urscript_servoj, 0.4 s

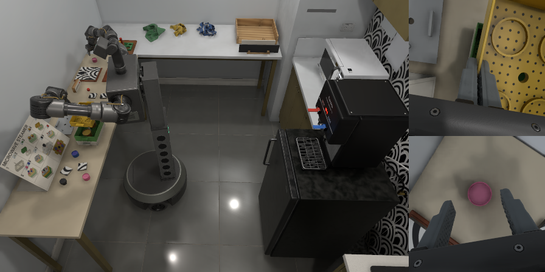R joints 94 78 -121 43 -46 8 -60, 403 -902 99, 26 -37 -89, -82 -57 0, 58. L joints 112 10 -113 114 -41 11 -85, 420 -27 193, -8 -37 -93, -98 22 0, 3. Torso joints 753. Base. Camera -198 1453 1522, -11 -64 -76, -99 17 0
servoj([1.6439, 1.3615, -2.1198, 0.7554, -0.8057, 0.1379, -1.0523]) # right
rq_move(120) # right
servoj([1.9577, 0.1711, -1.9744, 1.9967, -0.7211, 0.1948, -1.4844]) # left
rq_move(249) # left
set_torso([0.753])
set_base([0.000, 0.000, 0.0000])

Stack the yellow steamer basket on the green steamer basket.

servoj([1.6468, 1.3628, -2.1193, 0.7592, -0.8080, 0.1338, -1.0525]) # right
servoj([1.9381, 0.2077, -1.9985, 1.9957, -0.7176, 0.1911, -1.5323]) # left
rq_move(255) # left
set_base([0.000, 0.000, -0.0001])
